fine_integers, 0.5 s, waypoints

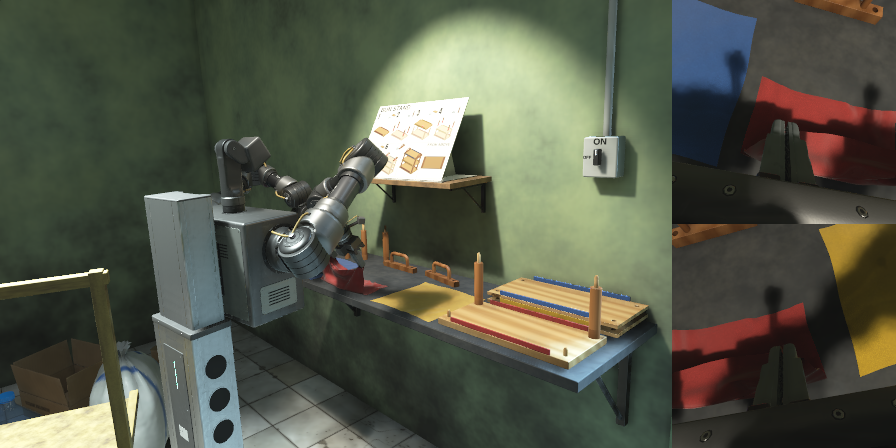R 522 -33 904, 53 -9 -84, -16 -99 0, 2. L 550 132 905, 55 -9 -83, -16 -99 0, 2. Base. Camera -683 -1139 1368, 69 70 -19, 70 -71 -6
52187,-3269,90387,29590,-2376,8700,194,54983,13228,90525,29535,-2368,9013,193,0,0,0

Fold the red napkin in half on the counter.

54723,-3673,87970,29797,-2507,8028,124,57642,12840,88151,29524,-2472,8868,0,-24,1,0
